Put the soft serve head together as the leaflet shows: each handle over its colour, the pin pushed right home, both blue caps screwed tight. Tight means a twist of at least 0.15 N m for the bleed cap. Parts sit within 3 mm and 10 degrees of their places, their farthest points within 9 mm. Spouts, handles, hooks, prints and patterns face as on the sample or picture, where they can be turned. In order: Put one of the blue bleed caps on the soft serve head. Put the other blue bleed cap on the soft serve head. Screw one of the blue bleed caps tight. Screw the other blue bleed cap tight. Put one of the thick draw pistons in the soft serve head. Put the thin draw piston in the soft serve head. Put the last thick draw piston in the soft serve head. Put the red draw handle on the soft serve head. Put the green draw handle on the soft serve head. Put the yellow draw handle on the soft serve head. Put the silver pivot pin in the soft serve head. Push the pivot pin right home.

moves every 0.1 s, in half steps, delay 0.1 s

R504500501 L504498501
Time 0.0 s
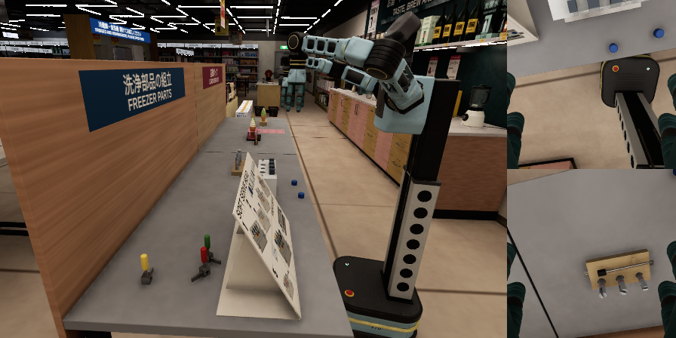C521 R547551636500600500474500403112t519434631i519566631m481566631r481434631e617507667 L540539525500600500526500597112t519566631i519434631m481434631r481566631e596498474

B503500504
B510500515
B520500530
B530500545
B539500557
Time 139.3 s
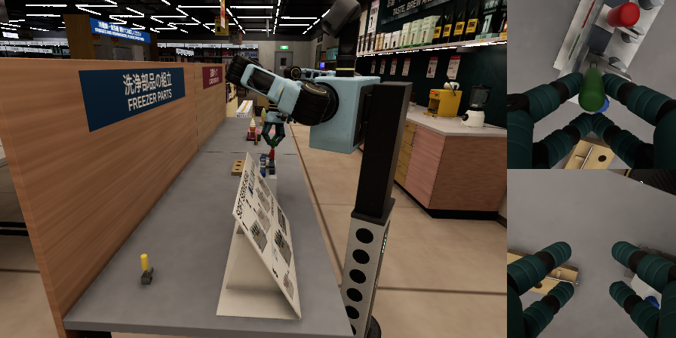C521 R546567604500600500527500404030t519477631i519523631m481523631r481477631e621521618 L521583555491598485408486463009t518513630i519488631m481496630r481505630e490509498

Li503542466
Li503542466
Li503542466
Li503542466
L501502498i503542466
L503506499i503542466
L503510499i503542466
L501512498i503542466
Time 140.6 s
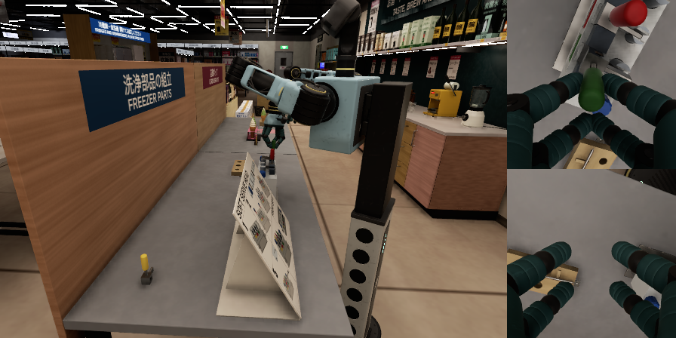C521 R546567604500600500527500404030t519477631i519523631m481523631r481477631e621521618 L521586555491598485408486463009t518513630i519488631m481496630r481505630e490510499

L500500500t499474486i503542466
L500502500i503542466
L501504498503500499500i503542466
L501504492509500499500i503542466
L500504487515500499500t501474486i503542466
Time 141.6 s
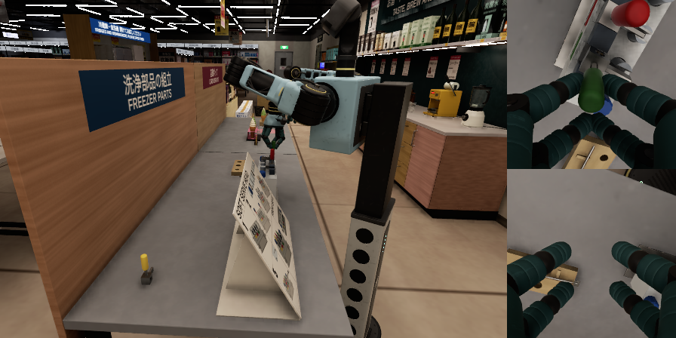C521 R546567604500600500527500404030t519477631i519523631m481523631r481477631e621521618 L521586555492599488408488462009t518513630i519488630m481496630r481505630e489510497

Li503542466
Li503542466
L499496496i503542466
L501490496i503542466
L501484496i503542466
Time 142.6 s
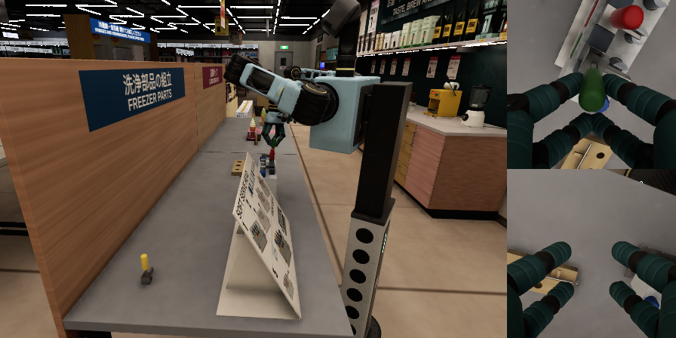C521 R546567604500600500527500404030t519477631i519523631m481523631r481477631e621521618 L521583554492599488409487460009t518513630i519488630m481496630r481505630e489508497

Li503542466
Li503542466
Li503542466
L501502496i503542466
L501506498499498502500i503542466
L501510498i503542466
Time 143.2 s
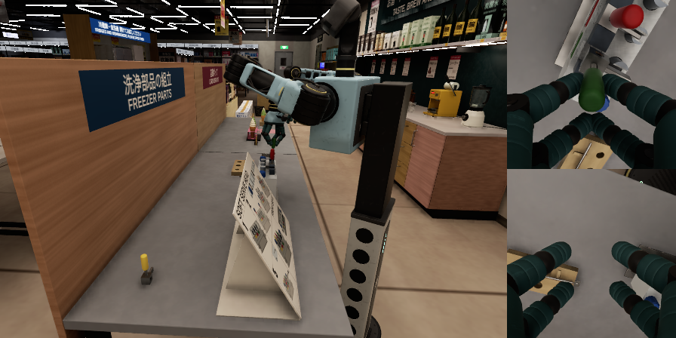C521 R546567604500600500527500404030t519477631i519523631m481523631r481477631e621521618 L521583555492599488409487460009t518513630i519488630m481496630r481505630e489508497

L501512498497498501500i503542466
L501512498497500501500i503542466
L501510496i503542466
Li503542466
L501504498i503542466
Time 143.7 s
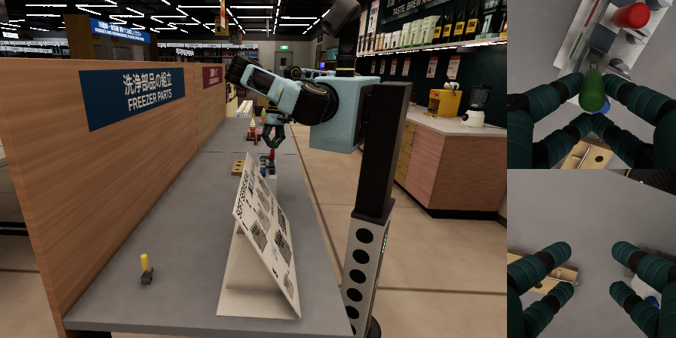C521 R546567604500600500527500404030t519477631i519523631m481523631r481477631e621521618 L521585555491599486410486459009t518513630i519488630m481496630r481505630e490509498

L500502500i503542466
Li503542466
L500502500502500501500i503542466
L501502498i503542466
L500504494506500500500i503542466
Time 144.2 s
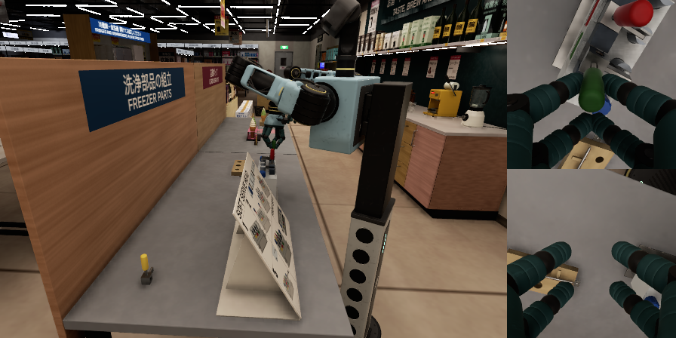C521 R546567604500600500527500404030t519477631i519523631m481523631r481477631e621521618 L521586555491599486410486459009t518513630i519488630m481496630r481505630e490510498

L500504489513500498500i504542466
L499506485520500499500i504542466
L500506483522500497500i504542466
L500506481522502499500i504542466
L502506484518502498500i504542466
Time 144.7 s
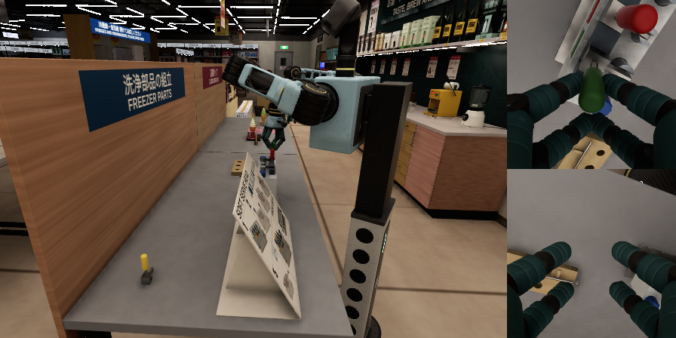C521 R546567604500600500527500404030t519477631i519523631m481523631r481477631e621521618 L521587554491600496410490458009t518513630i519488630m481496630r481505630e487509494

L501508490i504542466
L500510494i504542466
L499510496502500501500i504542466
L501508496i504542466
L503504497i504542466
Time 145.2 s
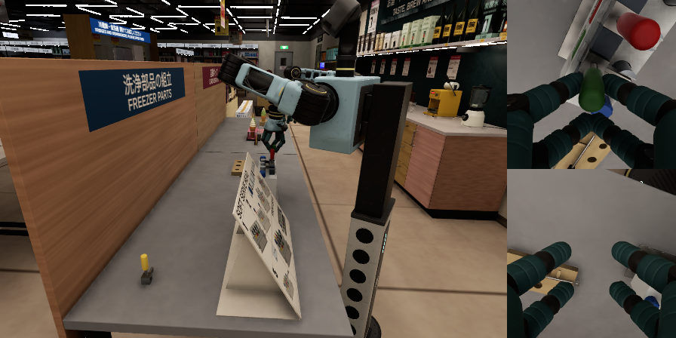C521 R546567604500600500527500404030t519477631i519523631m481523631r481477631e621521618 L521589552492600504409494458009t518513630i519488630m481496630r481505630e485509491

L505502498i504542466
L506500496i504542466
L503500497501500498500i504542466
L499502497501500492500i504542466
L492502497499500485500i504542466
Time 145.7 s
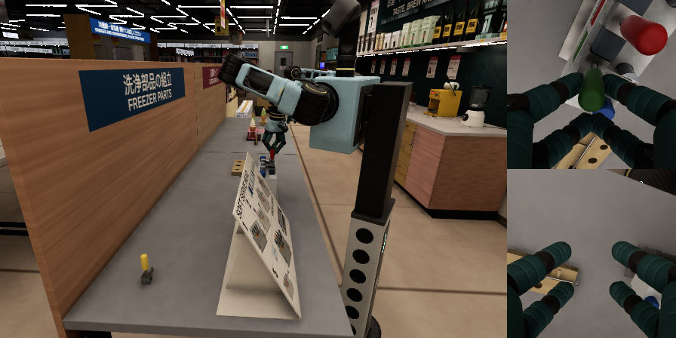C521 R546567604500600500527500404030t519477631i519523631m481523631r481477631e621521618 L522590552492600504409494458009t518513630i519488630m481496630r481505630e485509491

L488504498498500482500t500474486i504542466
L488504498500500483500i504542466
L490504499i504542466
L495504496500500494500i504542466
L499502497i504542466
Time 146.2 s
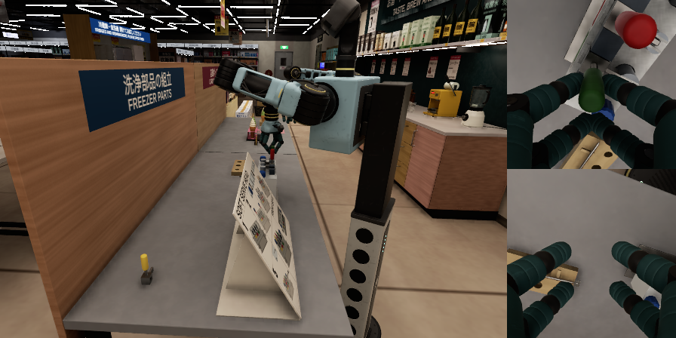C521 R546567604500600500527500404030t519477631i519523631m481523631r481477631e621521618 L520591552502600503409503458009t518513630i519488630m481496630r481505630e482512488

Li504542465
Li504542465
Li504542465
Li504542465
Lt500477488i502538472m500533474r500467474
Lt500490496i502518491m500515491r500484491
L501498496t500501500i500499500m500499500r500501500
Lt500503500i500497500m500497500r500503500
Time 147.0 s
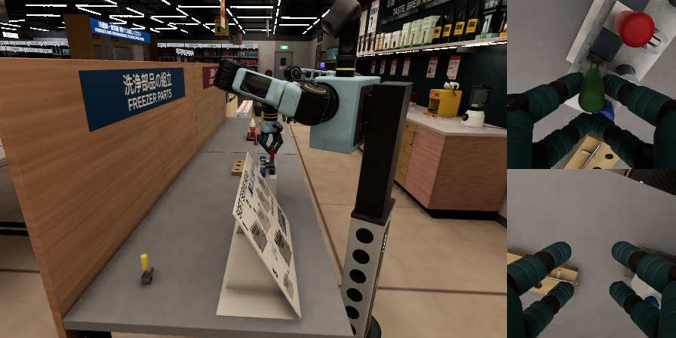C521 R546567604500600500527500404030t519477631i519523631m481523631r481477631e621521618 L520591552503600503409504459011t518514630i519487631m481495630r481505630e481513487

L501496498t500504500i500496500m500496500r500505500
L501482498t500510500i500491500m500486500r500514500
L501464496t501509501m500486501
L501450496t501503501i500495500r500511501
L501444496
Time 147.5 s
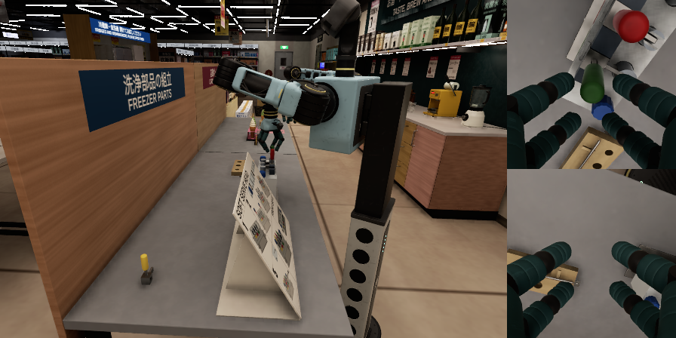C521 R546567604500600500527500404030t519477631i519523631m481523631r481477631e621521618 L520587552503600503409504458030t518524630i519478631m481482631r481518631e481511487

L501456496m500497500
L501474496
hold
hold
hold
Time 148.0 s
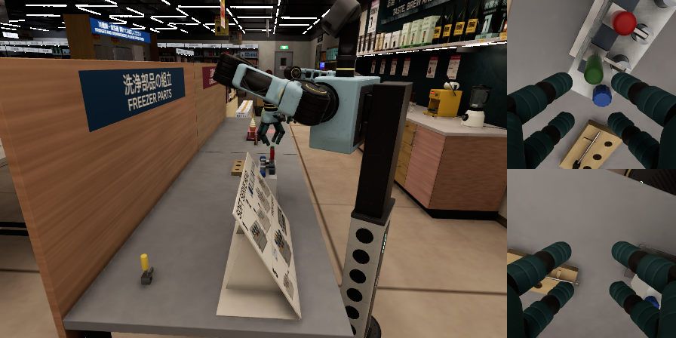C521 R546567604500600500527500404030t519477631i519523631m481523631r481477631e621521618 L520580552503600503409504458029t519523631i519478631m481478631r481522631e482508485

L487488483500498500500t500504500i500496500m500496500r500504500
L470480464500496500500
L441478432500490500500
L415486404500486500500
L399494385500484500500
L394500375497482501500
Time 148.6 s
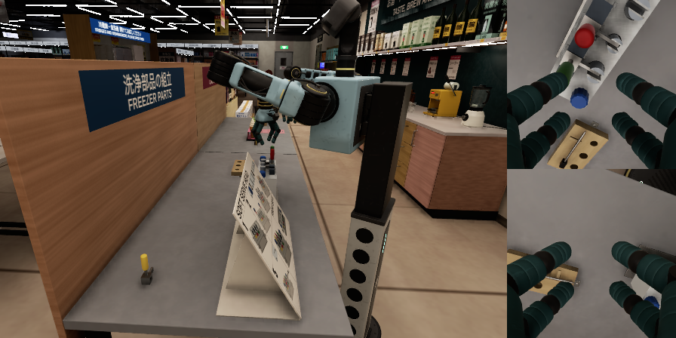C521 R546567604500600500527500404030t519477631i519523631m481523631r481477631e621521618 L512578544503600504411504455036t519526631i519474631m481474631r481526631e477507474

L395506371497482501500
L399512366497482501500e498524344
L404518364497482501500e512530341
L410524360497480501500e527538346
L414528359497480501500
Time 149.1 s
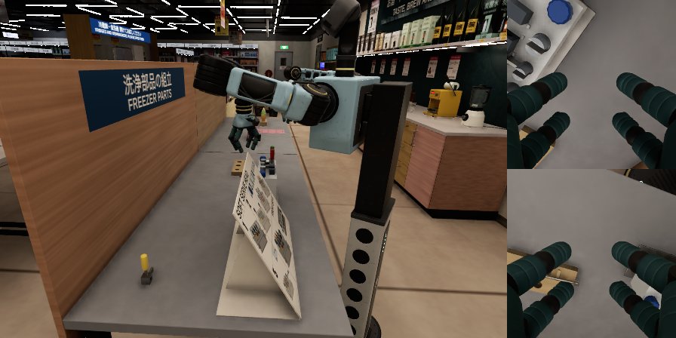C521 R546567604500600500527500404030t519477631i519523631m481523631r481477631e621521618 L490579517502600504417504444037t519527631i519474631m481474631r481526631e474511441

L417530358496480501500
L420532357495482502500
L420534355495482502500
L423536353495482502500
L425538354497480501500
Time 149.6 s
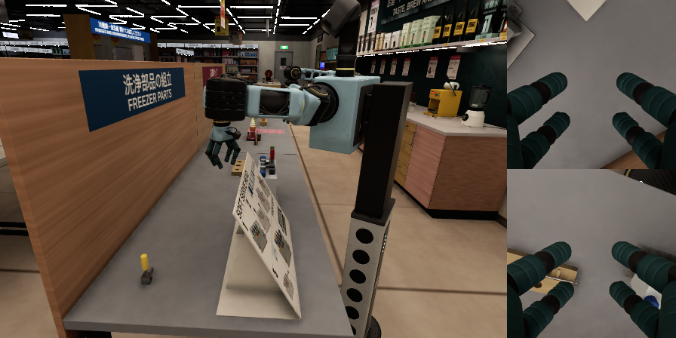C521 R546566604500600500527500404030t519477631i519523631m481523631r481477631e621521618 L472585488502600504426504433037t519527631i519474631m481474631r481526631e486523411

L427540353497480501500
L427542353495480502500
L427542353495480502500e565542460
L428542351495480502500
L429542354497482501500
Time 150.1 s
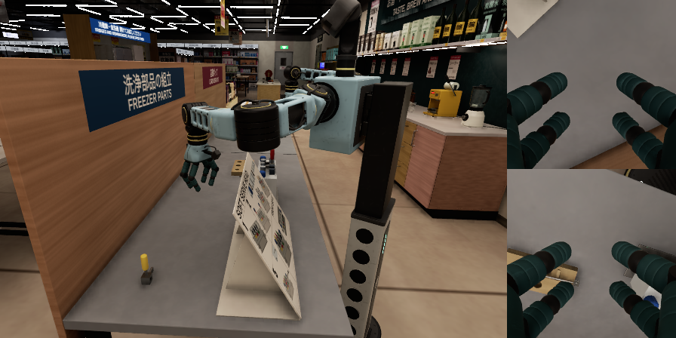C521 R546566604500600500527500404030t519477631i519523631m481523631r481477631e621521618 L457593458501600503436503423037t519527631i519474631m481474631r481526631e503534396

L430542352497482501500
L430542352495482502500e517512493
L430542352495480502500
L429544354495480502500
L433546361495482502500
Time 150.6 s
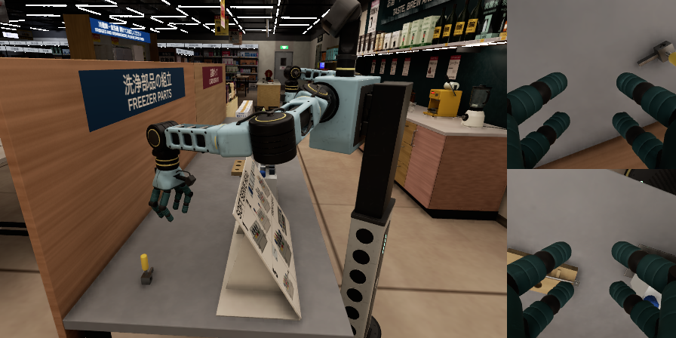C521 R546566604500600500527500404030t519477631i519523631m481523631r481477631e621520618 L441602428501600502447502415037t519527631i519474631m481474631r481526631e509538393

L447550388497486503500
L462550421497490503500
L480536455
hold
hold
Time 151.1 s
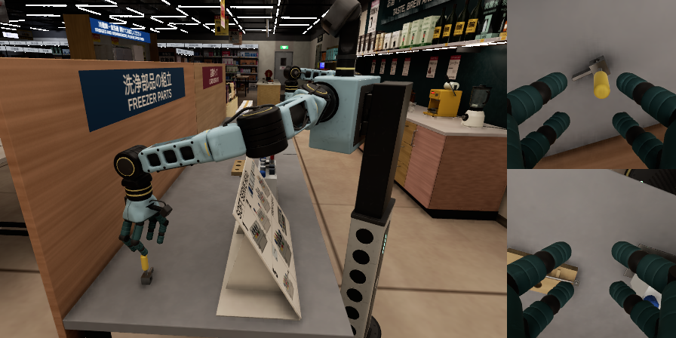C521 R546566604500600500527500404030t519477631i519523631m481523631r481477631e621520618 L431612407501600501455502411037t519527631i519474631m481474631r481526631e504535395

hold
hold
hold
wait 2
L503498503
L505500504
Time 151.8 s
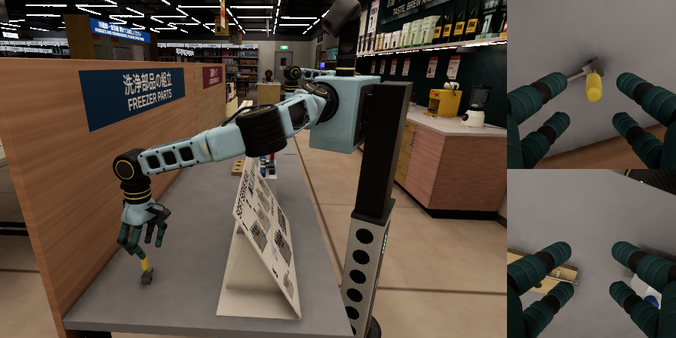C521 R546566604500600500527500404030t519477631i519523631m481523631r481477631e621520618 L431613406500600500455500411037t519527631i519474631m481474631r481526631e503535396

hold
hold
L502498501
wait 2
L495512502t500498499i500504499m500504499r500495499
L485528505500498500500t500491498i500513497m500513497r500486496
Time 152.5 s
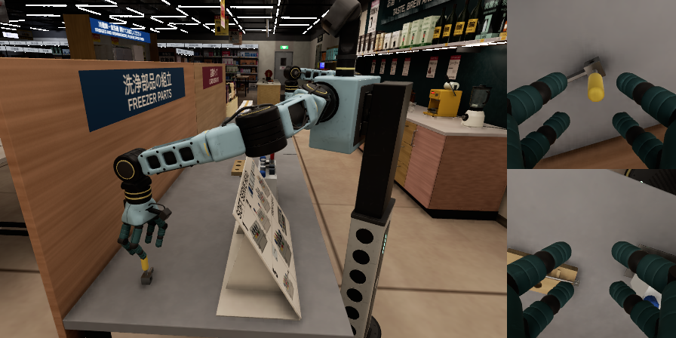C521 R546566604500600500527500404030t519477631i519523631m481523631r481477631e621520618 L431613406500600501455500411036t519526631i519474631m481474631r481526631e503535396

L478544507t500497500i500505499m500505499r500494499
L474548508498496499500t500491498i500514496m500514496r500486496
L476546506t500502502i500495502m500495502r500506502e452494540
Re497506501 L481538506t500503501m500494502e463504531
L490524505499498502500
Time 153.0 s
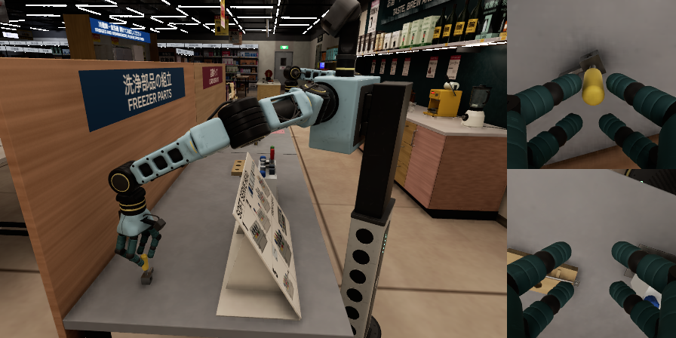C521 R546567604500600500527500404030t519477631i519523631m481523631r481477631e621521618 L426623408501600500457500410021t519520630i519483629m481483630r481517630e494532402

hold
hold
hold
hold
L501500498t500495500i500505500m500505500r500495500
hold
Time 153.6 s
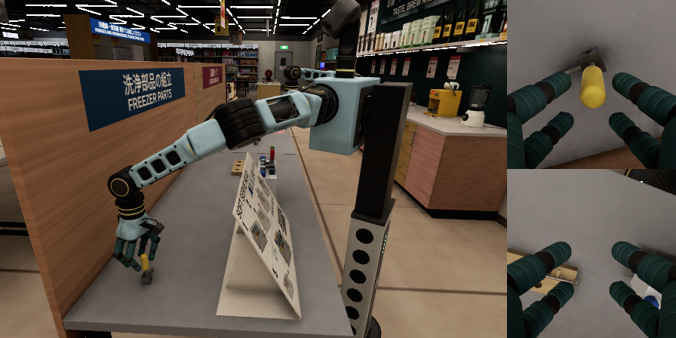C521 R546566604500600500527500404030t519477631i519523631m481523631r481477631e621521618 L425625408500600500458500409030t519523631i519477631m481477631r481523631e492533404

Li500506500m500505500r500494500
L502500501t500495500i500505500m500505500r500495500
Li500505500m500505500r500495500
Lt500495500i500505500m500505500r500495500
Lt500495500i500506500m500505500r500495500
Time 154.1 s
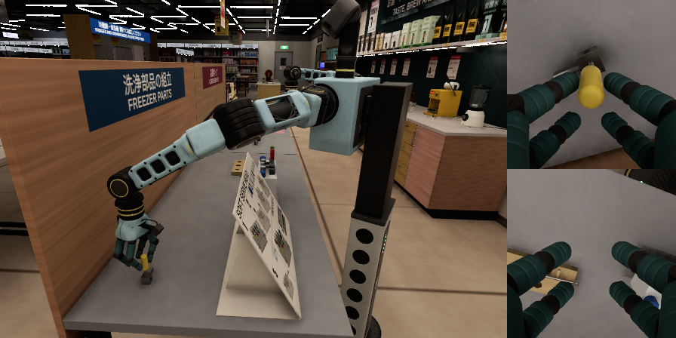C521 R546566604500600500527500404030t519477631i519523631m481523631r481477631e621521618 L424625408500600500458500409016t519516631i519484631m481484631r481516631e492533404

Lt500501500i500500499m500505500r500495500
Lt500501500i500500499m500505500r500495500
Lm500505500r500495500
Lm500505500r500495500
Lt500499500i500502500m500501500r500499500
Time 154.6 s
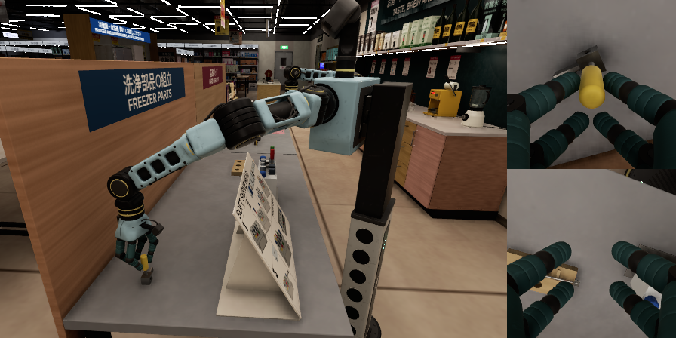C521 R546566604500600500527500404030t519477631i519523631m481523631r481477631e621521618 L424625408500600500458500409015t519516631i519484631m481491631r481509631e492533404

Lt500487495i500518492m500516491r500484491
Lt500477488i500533480m500531478r500469478
Lt500471482i500541469m500538467r500462467
Lm500537469
Lt500473484i500541470
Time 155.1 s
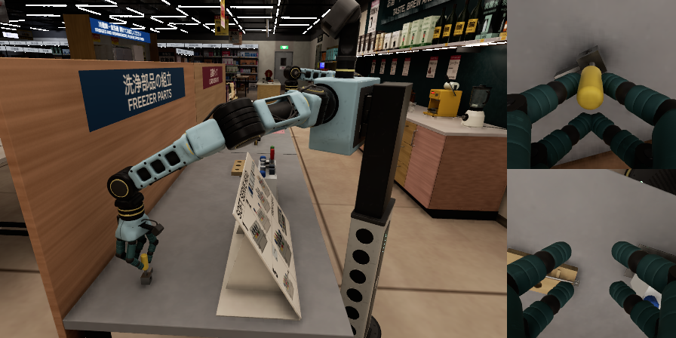C521 R546566604500600500527500404030t519477631i519523631m481523631r481477631e621521618 L424625408500600500458500409009t519512630i519487630m481495629r481505630e492533404

hold
hold
L512476513500516500500
L522456529503536499500
L539440557503568497500
L556436582501596496500
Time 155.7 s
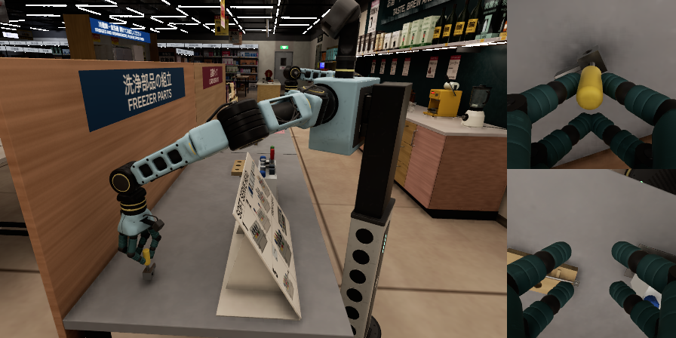C521 R546566604500600500527500404030t519477631i519523631m481523631r481477631e621521618 L426621411500600500447501415009t519512630i519487630m481495630r481505630e494533402

L566436600501618496500e536498470
L570438608499628496500e524496479
L572442608500632494500
L574446609498634493500
L574446609498634493500
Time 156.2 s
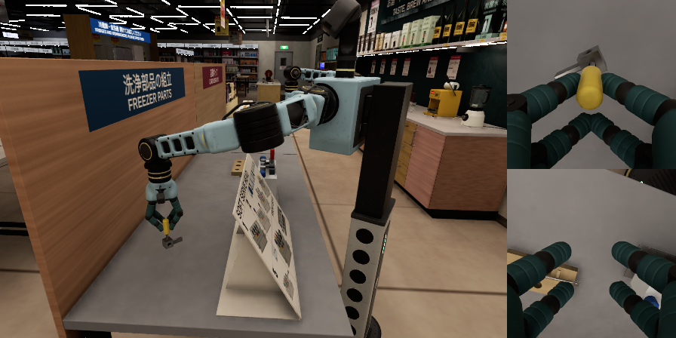C521 R546567604500600500527500404030t519477631i519523631m481523631r481477631e621521618 L439609431503600498401503484009t519512630i519487630m481495630r481505630e502534396

L575446612496634494500
L575446612496634494500
L577446612496634494500
L575446610495634496500
L575446610494634498500
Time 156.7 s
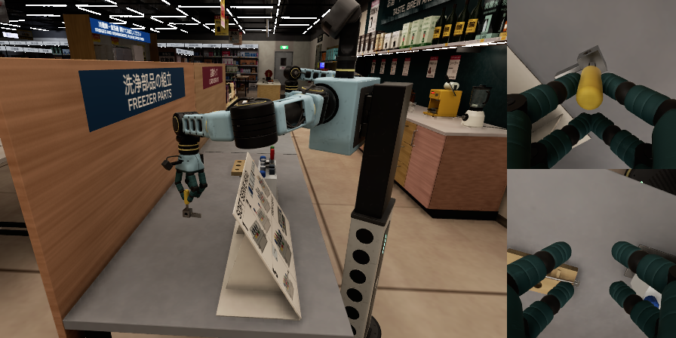C521 R546566604500600500527500404030t519477631i519523631m481523631r481477631e621521618 L454597454501600492431507572009t519512630i519487630m481495630r481505630e500532398

L575446610494634498500
L577446610494634498500
Re500502500 L577446610496634501500e442474560
L577448610497634501500e442468566
L576446608497634503500i500541469e443460575
